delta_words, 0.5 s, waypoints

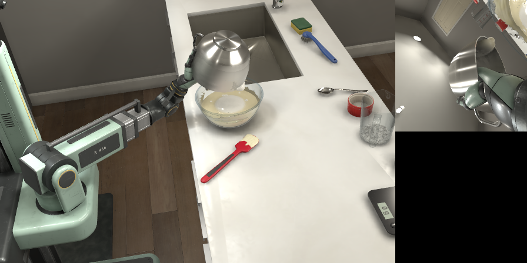R -87 861 1454, 8 -98 19, 100 7 -5, 0, tips 15 44 123, 17 59 124, 3 59 124, -13 56 118. Camera 1150, -6 64 77, 100 9 0

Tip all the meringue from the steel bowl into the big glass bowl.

R right 1 up 3 away 1 tipright 1 close 1t499526486i503479491m501496499r500498499
